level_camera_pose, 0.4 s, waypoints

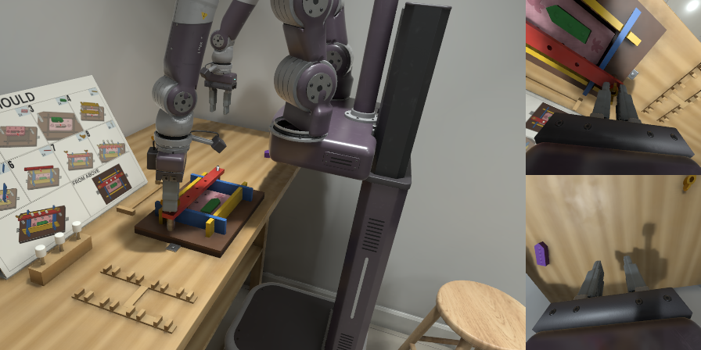R -112 375 1280, 0 100 0, -95 0 32, 38. L -152 410 696, -5 100 2, 9 2 -100, 16. Base. Camera 494, 4 43 90, 100 -9 0
R472594570500600500405500532038 L462602424495600502509502400016 B500500500

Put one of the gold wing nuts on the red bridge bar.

L462603424495600502509502400000
